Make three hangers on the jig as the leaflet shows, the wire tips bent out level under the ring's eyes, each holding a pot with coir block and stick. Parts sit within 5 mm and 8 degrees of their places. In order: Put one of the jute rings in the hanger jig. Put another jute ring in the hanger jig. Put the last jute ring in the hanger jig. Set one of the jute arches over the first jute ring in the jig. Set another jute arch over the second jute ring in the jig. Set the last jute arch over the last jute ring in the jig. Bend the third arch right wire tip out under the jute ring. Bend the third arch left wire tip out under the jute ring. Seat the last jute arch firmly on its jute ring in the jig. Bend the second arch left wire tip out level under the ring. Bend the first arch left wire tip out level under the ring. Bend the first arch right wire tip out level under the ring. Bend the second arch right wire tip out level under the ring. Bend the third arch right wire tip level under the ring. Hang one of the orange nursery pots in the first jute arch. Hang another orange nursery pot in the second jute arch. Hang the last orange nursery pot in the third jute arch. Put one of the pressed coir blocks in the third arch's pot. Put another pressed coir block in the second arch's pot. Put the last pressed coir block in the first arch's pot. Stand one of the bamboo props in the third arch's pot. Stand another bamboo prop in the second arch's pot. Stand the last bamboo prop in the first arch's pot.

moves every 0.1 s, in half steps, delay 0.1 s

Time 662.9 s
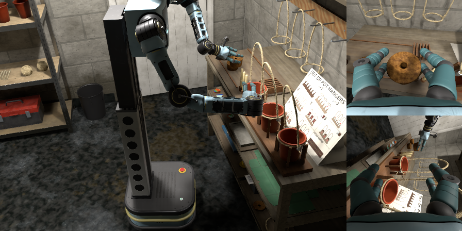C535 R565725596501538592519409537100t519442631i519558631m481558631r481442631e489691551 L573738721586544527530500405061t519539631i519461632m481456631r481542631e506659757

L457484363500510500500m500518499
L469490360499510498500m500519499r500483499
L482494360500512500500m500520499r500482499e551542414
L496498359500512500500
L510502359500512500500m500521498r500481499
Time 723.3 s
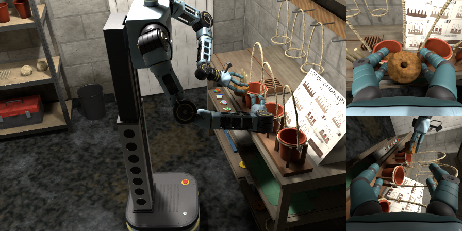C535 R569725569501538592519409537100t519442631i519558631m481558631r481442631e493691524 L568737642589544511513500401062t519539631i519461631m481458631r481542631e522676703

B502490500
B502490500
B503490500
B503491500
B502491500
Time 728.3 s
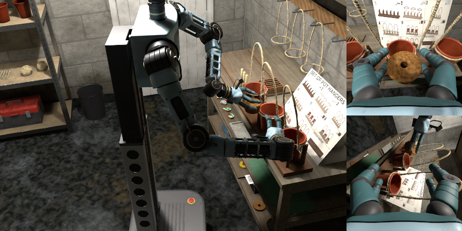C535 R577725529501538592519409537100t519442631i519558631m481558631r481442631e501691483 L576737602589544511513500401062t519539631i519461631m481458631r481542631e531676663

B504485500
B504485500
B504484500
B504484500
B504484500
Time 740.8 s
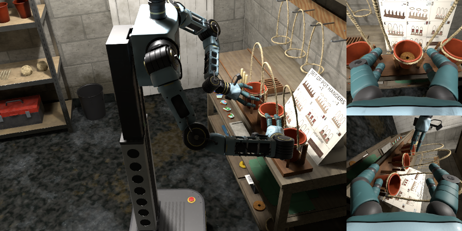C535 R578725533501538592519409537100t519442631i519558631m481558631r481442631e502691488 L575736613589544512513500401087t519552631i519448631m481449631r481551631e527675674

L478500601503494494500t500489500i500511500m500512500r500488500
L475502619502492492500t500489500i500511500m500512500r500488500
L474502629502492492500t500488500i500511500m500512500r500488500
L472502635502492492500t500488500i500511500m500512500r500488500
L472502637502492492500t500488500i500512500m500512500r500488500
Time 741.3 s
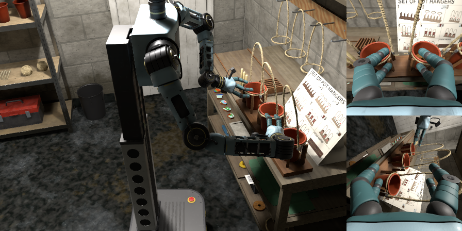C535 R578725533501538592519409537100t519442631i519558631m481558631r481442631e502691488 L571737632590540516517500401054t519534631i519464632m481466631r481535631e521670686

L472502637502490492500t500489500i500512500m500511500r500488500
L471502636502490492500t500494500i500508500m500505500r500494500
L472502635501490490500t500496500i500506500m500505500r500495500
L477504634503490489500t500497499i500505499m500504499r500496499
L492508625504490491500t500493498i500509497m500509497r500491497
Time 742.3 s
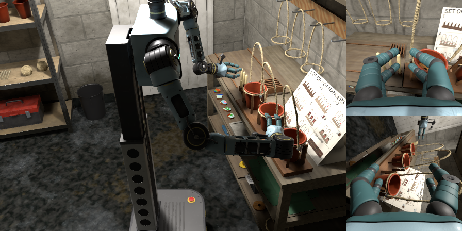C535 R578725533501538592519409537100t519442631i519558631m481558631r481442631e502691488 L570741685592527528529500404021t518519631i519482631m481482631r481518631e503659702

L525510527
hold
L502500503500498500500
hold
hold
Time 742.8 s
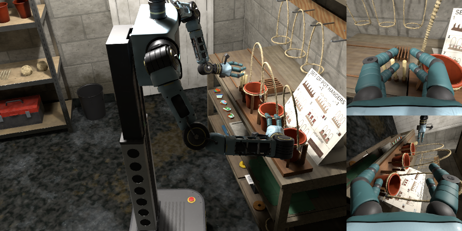C535 R578725533501538592519409537100t519442631i519558631m481558631r481442631e502691488 L575743689592526530531500405022t518519631i519481631m481482631r481519631e505660701

hold
hold
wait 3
L510512501
L522526506
L528536509
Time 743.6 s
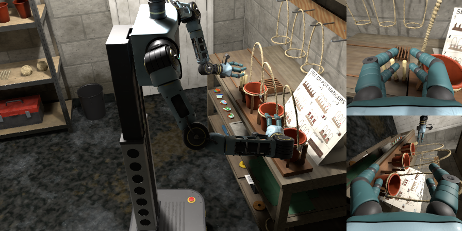C535 R578725533501538592519409537100t519442631i519558631m481558631r481442631e502691488 L576744690592526530531500405022t518519631i519481631m481482631r481519631e505661701

L531536510t500495500i500505500m500504500r500495500
L531532510
L527524510t500495500i500505500m500505500r500495500
L517516506t500495500i500505500m500505500r500495500
Lt500495500i500505500m500505500r500495500
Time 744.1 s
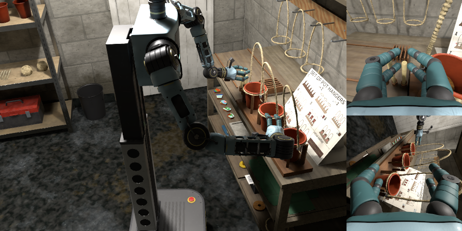C535 R578725533501538592519409537100t519442631i519558631m481558631r481442631e502691488 L583751692592526530531500405010t518513631i519486631m481487631r481513631e510666696

Lt500495500i500505500m500505500r500495500
Lt500495500i500505500m500505500r500495500
Lt500495500i500505500m500505500r500495500
Lt500498500m500501500r500499500
Lt500497498i500506497m500506497r500493497
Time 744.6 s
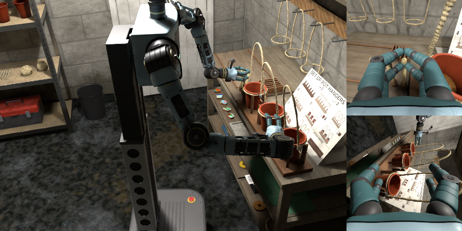C535 R578725533501538592519409537100t519442631i519558631m481558631r481442631e502691488 L583751692592526530532500405000t518506631i519493631m481493631r481507631e510667695

Lt500496497i500508496m500508496r500492496
Lt500497498i500505497m500506497r500494497
Lt500504500i500498499m500498500r500502499
Lt500510500i500490500m500490500r500510500
Lt500512501i500488501m500488501r500512501
Li500490501m500490501r500510501
hold
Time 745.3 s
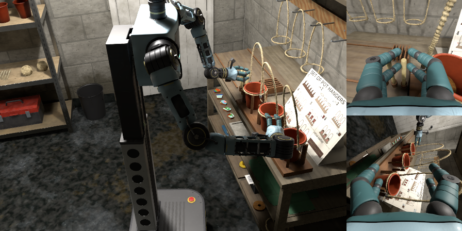C535 R578725533501538592519409537100t519442631i519558631m481558631r481442631e502691488 L583751692592526530532500405015t518516631i519485631m481485631r481515631e510667695

L497498499
hold
hold
hold
hold
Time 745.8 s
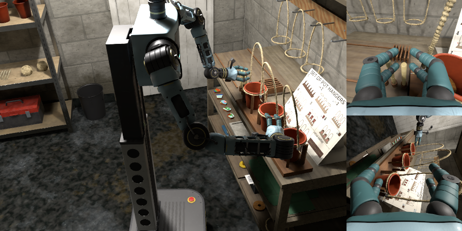C535 R578725533501538592519409537100t519442631i519558631m481558631r481442631e502691488 L583751692592526530531500405021t518519631i519481631m481481631r481519631e510667695

hold
hold
hold
hold
hold
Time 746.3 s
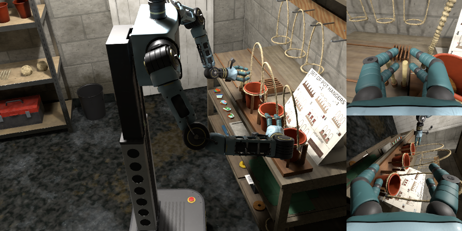C535 R578725533501538592519409537100t519442631i519558631m481558631r481442631e502691488 L583751692592526530532500405021t518519631i519481631m481481631r481519631e510667695

hold
Lt500495500i500504500m500503500r500496500
Lt500494500i500505500m500505500r500495500
Lt500494500i500505500r500495500
Lt500494500i500505500m500505500r500495500
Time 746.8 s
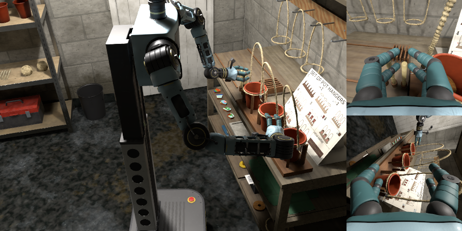C535 R578725533501538592519409537100t519442631i519558631m481558631r481442631e502691488 L583751692592526530532500405012t518513631i519485631m481485631r481515631e510667695

Lt500494500i500505500m500505500r500495500
Lt500494500i500505500m500505500r500495500
Lt500494500i500505500m500499500r500500499
Li500505499m500499499r500500499
Lt500498499i500502499m500503499r500497499
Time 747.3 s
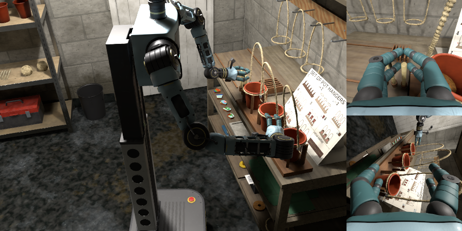C535 R578725533501538592519409537100t519442631i519558631m481558631r481442631e502691488 L583751692592526530532500405000t518505632i519491631m481486632r481513632e510667695

Lt500496497i500506497m500509497r500491497
Lt500497498i500505498m500508498r500492498
hold
hold
L497490499
L497482499
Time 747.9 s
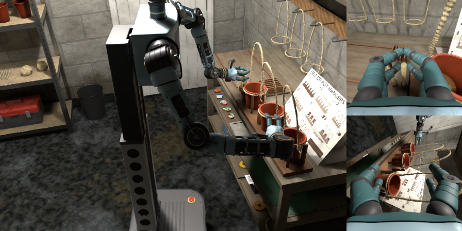C535 R578725533501538592519409537100t519442631i519558631m481558631r481442631e502691488 L583751692592526530531500405000t518505631i519492631m481487631r481512631e510666695

L497476499
L498476501
hold
L499490498i500504498
hold
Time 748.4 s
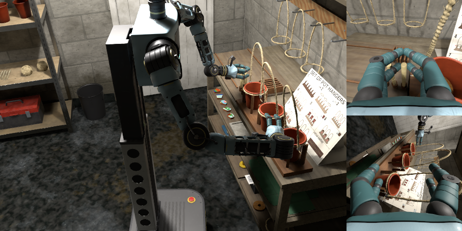C535 R578725533501538592519409537100t519442631i519558631m481558631r481442631e502691488 L583747692592526530532500405000t518505631i519492631m481487631r481512631e509664697

hold
Lt500498499
hold
L497488499
L497468499
L494446497
L485430495i500503499
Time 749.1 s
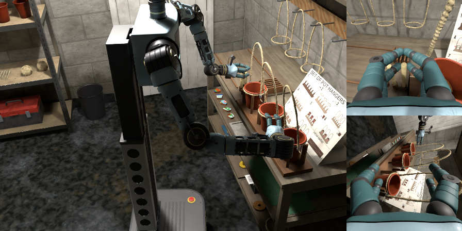C535 R578725533501538592519409537100t519442631i519558631m481558631r481442631e502691488 L583746692592526530532500405000t518505631i519492631m481487631r481512631e508663698

L477418488
L465408484
L459400478
L454396476
L456398465502504499500
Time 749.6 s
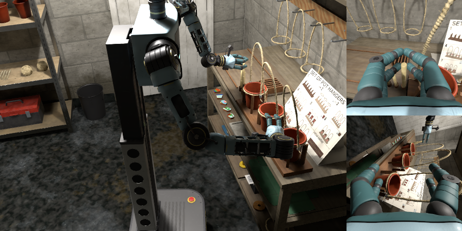C535 R578725533501538592519409537100t519442631i519558631m481558631r481442631e502691488 L578729690591527531532500405000t518505631i519492631m481487631r481512631e498652705

L462406451502510499500
L473426430500518500500
L487450410500526500500
L507474401500528500500
L529492404500526500500
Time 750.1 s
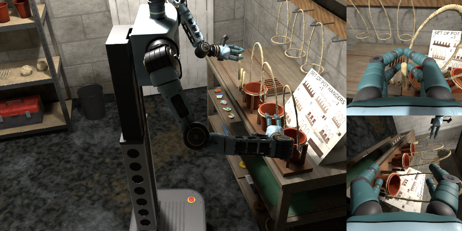C535 R578725533501538592519409537100t519442631i519558631m481558631r481442631e502691488 L572712676594527521522500403000t518505631i519492631m481487631r481512631e488644709

L552506418500520500500
L568518439e576536479
L573534462e578534475
L569548483e573536471
L556560497e562536471
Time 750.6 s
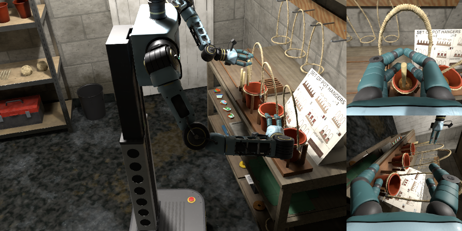C535 R578725533501538592519409537100t519442631i519558631m481558631r481442631e502691488 L582714663596527512512500401000t518505631i519492631m481487631r481512631e498649706

L541570503e553536471
L526570505
L514564504
L504548502
L500528500
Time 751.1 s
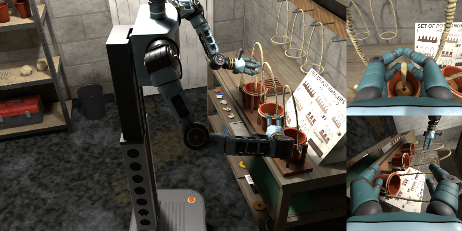C535 R578725533501538592519409537100t519442631i519558631m481558631r481442631e502691488 L591727663596527511512500401000t518505631i519492631m481487631r481512631e509657700

L497512499
hold
Lt500498499
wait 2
L497506499501498502500
L497512499499494503500
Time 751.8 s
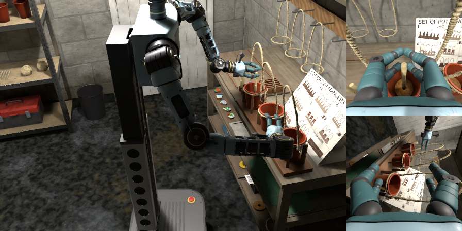C535 R578725533501538592519409537100t519442631i519558631m481558631r481442631e502691488 L591731663596527511512500401000t518505631i519492631m481487631r481512631e510659699

L497518499
L497520499
L497520499500498500500
L497522499
L497528499
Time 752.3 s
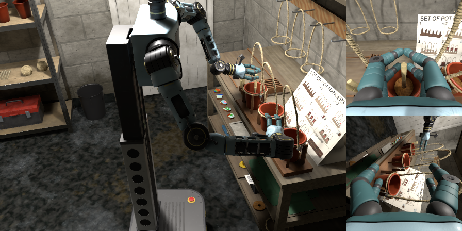C535 R578725533501538592519409537100t519442631i519558631m481558631r481442631e502691488 L591735663595528514514500401000t518505631i519492631m481487631r481512631e512661697

L497534499
L499538498
L498540501
L498534501
L497526499
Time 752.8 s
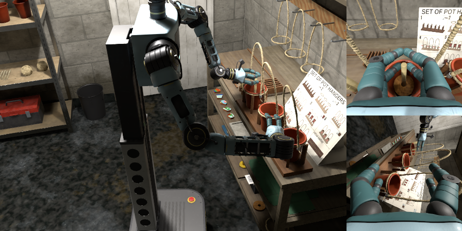C535 R578725533501538592519409537100t519442631i519558631m481558631r481442631e502691488 L591742663595528514514500401000t518505631i519492631m481487631r481512631e514665694

L497516499
hold
hold
hold
hold
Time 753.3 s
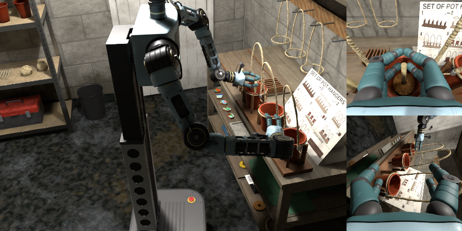C535 R578725533501538592519409537100t519442631i519558631m481558631r481442631e502691488 L591746663595528514515500401000t518505631i519492631m481487631r481512631e515667692

Lt500500499i500502499m500505498r500495498
Lt500507500i500496500m500500499r500500499
Lt500514500i500489500m500495499r500506499
Lt500514501i500488501m500493500r500508500
Lm500493500r500507500
Lm500496500
Lt500501500i500498500
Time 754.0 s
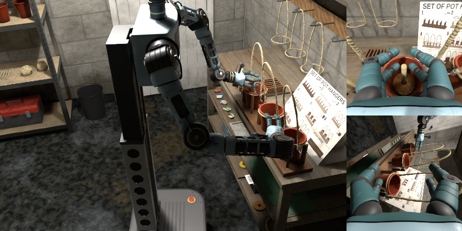C535 R578725533501538592519409537100t519442631i519558631m481558631r481442631e502691488 L591746663595529514515500401023t518520631i519481631m481480631r481519631e515667692

hold
Lt500499500
hold
L490496499
L476488495
L460480491
L450474490
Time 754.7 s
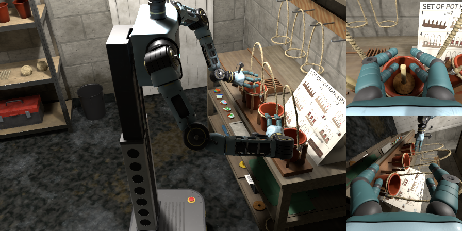C535 R578725533501538592519409537100t519442631i519558631m481558631r481442631e502691488 L590745663595529514515500401024t518520631i519479631m481480631r481520631e514667693

L442468488
L435464487
L434462486e479480519
L439466487
L455474491
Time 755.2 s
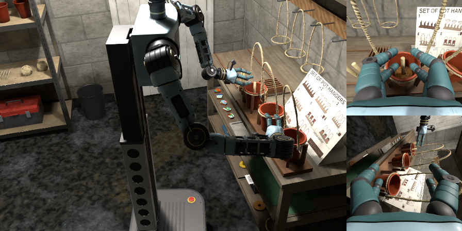C535 R578725533501538592519409537100t519442631i519558631m481558631r481442631e502691488 L578739660595529514515500401024t518520631i519479631m481480631r481520631e509663697

L474484495
hold
hold
hold
hold
L490502518500492500500t500499500i500501500m500501500r500499500
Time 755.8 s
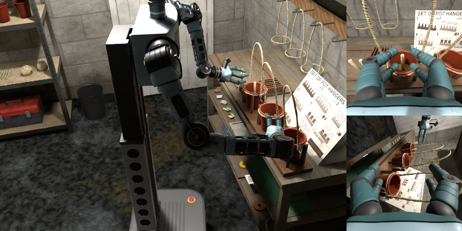C535 R578725533501538592519409537100t519442631i519558631m481558631r481442631e502691488 L573736659595529514515500401024t518520631i519479631m481480631r481520631e507662699

L483504538502484499500
L472508563502474499500
L466510580501468497500i500501500r500499500
L464510596501462497500
L465512602501458497500
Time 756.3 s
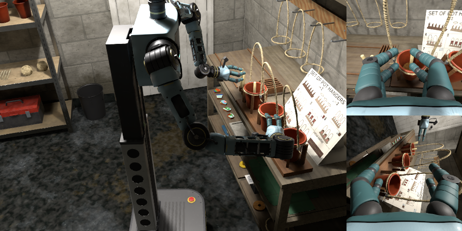C535 R578725533501538592519409537100t519442631i519558631m481558631r481442631e502691488 L569737670592528527528500404022t518519631i519481631m481481631r481519631e504662700

L485514601501460497500
L507518595501464497500
L530520582501470497500
L545522569502476499500
L546518554500482500500
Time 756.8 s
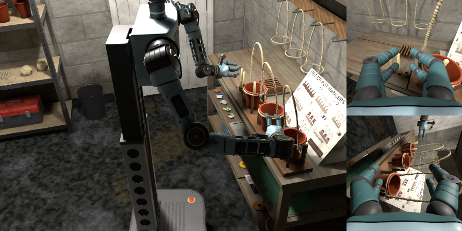C535 R578725533501538592519409537100t519442631i519558631m481558631r481442631e502691488 L568740688584526548550500413022t518519631i519481631m481481631r481519631e504662700

L540514541500486500500
L527508526
hold
hold
hold
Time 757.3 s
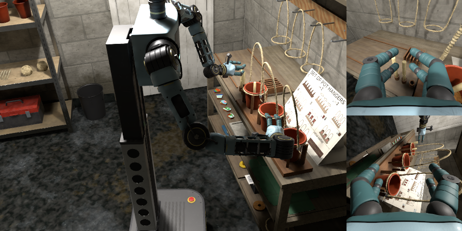C535 R578725533501538592519409537100t519442631i519558631m481558631r481442631e502691488 L575743697579526556558500418022t518519631i519481631m481481631r481519631e507664698

hold
L506512506
L513524511
L520532514e521518481
L521532516
L520526514
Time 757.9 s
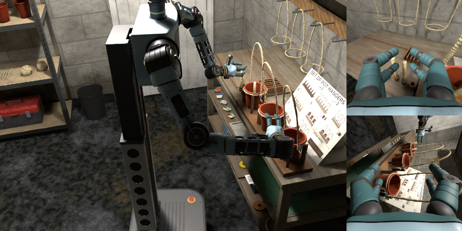C535 R578725533501538592519409537100t519442631i519558631m481558631r481442631e502691488 L578746698579526556558500418022t518519631i519481631m481481631r481519631e508666696

L516518511
L513514511
L512512509
L509508507
hold
